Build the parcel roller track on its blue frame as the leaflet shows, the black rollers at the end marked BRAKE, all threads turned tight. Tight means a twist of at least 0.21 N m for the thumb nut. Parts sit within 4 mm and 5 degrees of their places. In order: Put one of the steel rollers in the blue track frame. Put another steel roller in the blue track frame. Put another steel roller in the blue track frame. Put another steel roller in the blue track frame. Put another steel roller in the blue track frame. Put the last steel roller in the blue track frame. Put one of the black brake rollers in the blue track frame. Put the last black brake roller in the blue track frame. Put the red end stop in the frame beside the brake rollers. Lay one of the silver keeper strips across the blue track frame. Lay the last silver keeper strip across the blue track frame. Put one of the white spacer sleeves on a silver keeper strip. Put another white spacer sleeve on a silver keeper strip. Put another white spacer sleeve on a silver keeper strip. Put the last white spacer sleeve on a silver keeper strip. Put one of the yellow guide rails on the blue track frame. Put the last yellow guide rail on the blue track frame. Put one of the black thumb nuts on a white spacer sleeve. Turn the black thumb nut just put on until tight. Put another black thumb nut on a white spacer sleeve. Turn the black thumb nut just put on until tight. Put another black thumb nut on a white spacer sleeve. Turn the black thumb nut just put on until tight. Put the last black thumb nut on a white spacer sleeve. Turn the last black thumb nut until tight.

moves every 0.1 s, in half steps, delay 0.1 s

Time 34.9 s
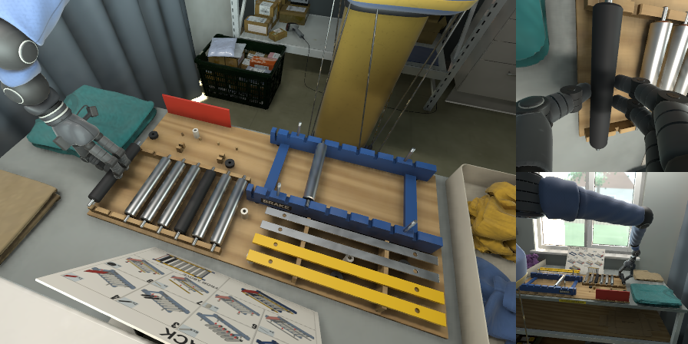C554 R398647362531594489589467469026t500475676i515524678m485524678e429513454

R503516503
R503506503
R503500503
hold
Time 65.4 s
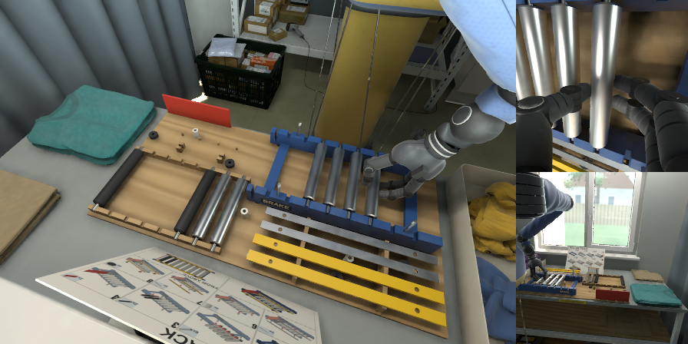C554 R577643346467594511589534469026t500475676i515524678m485524678e529491365

Rt500498500i500502500m500502500
Rt500498500i500502500m500502500
hold
R504494502
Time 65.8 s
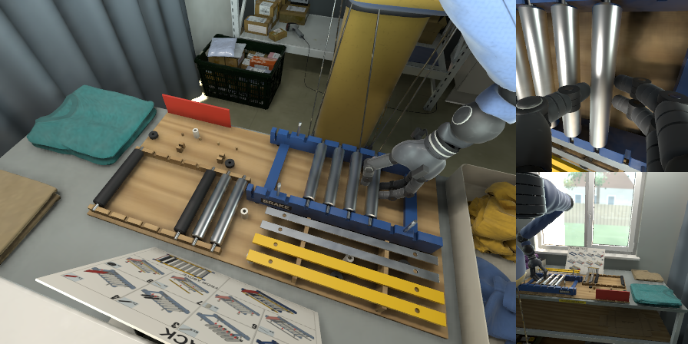C554 R577643346467594511589534469031t500472677i515526678m485526678e529491365

R508476501
R509452499m500501500e506468502
R490426498i500501500e485444511
R465410500e454436522
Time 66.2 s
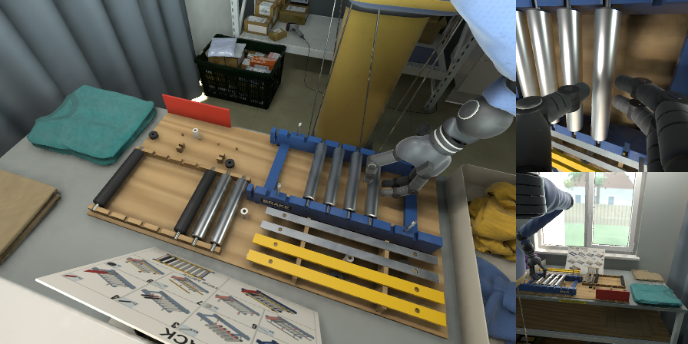C554 R578636345467594510589534469032t500472677i515526678m485527678e528483367

R435422501500500496500e418440535
R413446500498500488500e391452547
R398472500495500485500
R392488500496500483500
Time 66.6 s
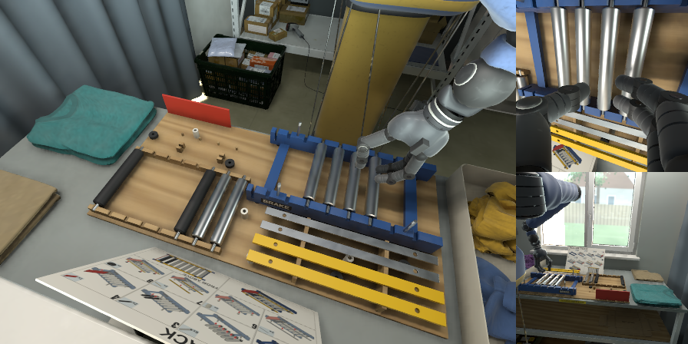C554 R562621345473596509591528469032t500472677i515527678m485527678e504472377

R390496499494500482500e365500573
R392498500494500482500e373502579
R393496502494500482500e379504586
R393496502494500482500e380510595
